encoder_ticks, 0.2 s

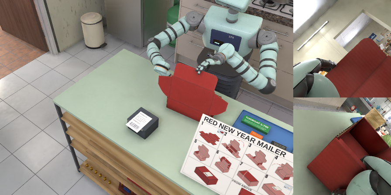R joints 74 47 -43 82 121 -91 -18, 581 -115 17, 0 -4 -100, 4 100 -4, 3, tips 11 30 104, 17 45 106, 3 46 104. L joints 78 35 -36 117 34 -95 84, 611 17 255, 73 -19 -66, -64 15 -75, 81, tips 12 11 103, 18 -104 97, 4 -96 104. Torso joints 143. Base. Camera 1605 275 1102, -61 -34 -71, -50 87 1
2886,2580,1554,2980,3430,1012,1840,3,11,30,104,17,45,106,3,46,104,2939,2443,1633,3376,2436,970,3007,81,12,11,103,18,-104,97,4,-96,104,143,0,0,2048

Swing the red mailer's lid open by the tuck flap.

2885,2582,1555,2981,3431,1011,1839,0,16,68,80,16,16,88,4,34,97,2877,2455,1569,3382,2246,1082,3039,81,12,10,104,17,-79,107,3,-90,106,141,0,0,2048
